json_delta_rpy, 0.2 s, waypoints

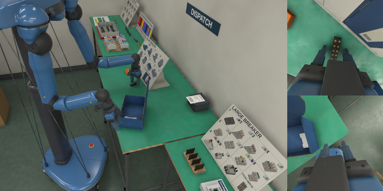R 434 -230 135, 34 0 -94, -2 -100 0, 44. L 449 378 14, 0 0 -100, 82 -57 0, 55. Base. Camera 639 -1104 1076, -6 78 -63, 99 11 4

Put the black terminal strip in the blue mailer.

{"right": {"position": {"x": 0.0, "y": -0.1, "z": -0.1}}, "left": {"position": {"x": -0.3, "y": -0.2, "z": -0.2}, "grip": 0.16}, "base": {"forward": 0.1, "left": 0.0, "turn_left": 0.0}}
